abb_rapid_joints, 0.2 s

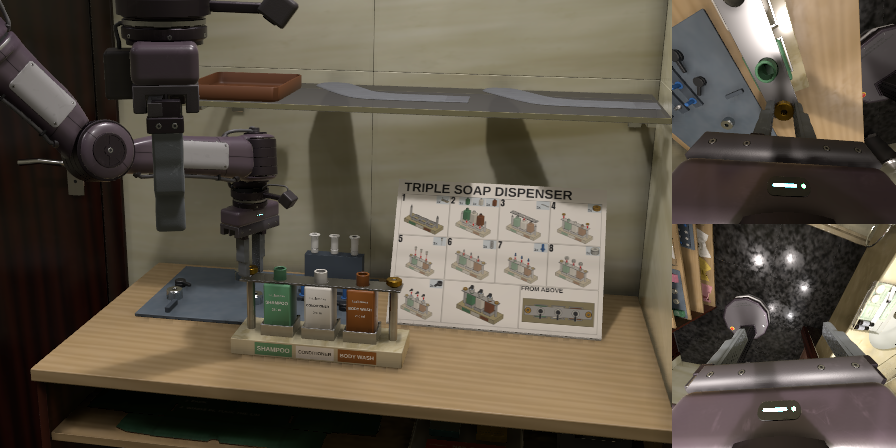R joints 0 135 -6 104 -72 42 109, 390 -470 537, 0 0 -100, 0 -100 0, 110. L joints 37 8 29 49 69 -78 37, 514 471 155, 0 0 -100, -73 -68 0, 27. Torso joints 927. Base. Camera 403 -1206 721, 15 95 -28, 99 -16 1
T_ROB_R: MoveAbsJ [0.4,134.6,-5.6,104.4,-71.6,41.7,109.0], vmax, fine, tool0;
T_ROB_R: g_MoveTo 110.0;
T_ROB_L: MoveAbsJ [37.5,7.8,28.8,48.7,68.6,-77.6,37.3], vmax, fine, tool0;
T_ROB_L: g_MoveTo 26.6;
Set_torso [927.1];
Set_base [0.0,0.0,0.0];

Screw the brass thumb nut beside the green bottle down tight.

T_ROB_R: MoveAbsJ [0.2,134.5,-5.5,104.5,-71.4,41.5,109.1], vmax, fine, tool0;
T_ROB_L: MoveAbsJ [32.7,9.4,23.9,53.1,58.6,-83.5,23.1], vmax, fine, tool0;
T_ROB_L: g_MoveTo 23.5;
Set_torso [928.2];
Set_base [-0.1,0.0,0.0];
